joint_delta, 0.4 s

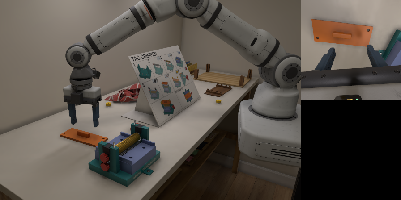R joints -25 53 69 0 59 112, 672 285 78, -1 0 -100, -100 -5 1, 72. Torso joints 481. Base. Camera 235 951 437, 28 -90 -34, -95 -30 2

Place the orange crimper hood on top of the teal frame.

R522535470499491594500 B500500500
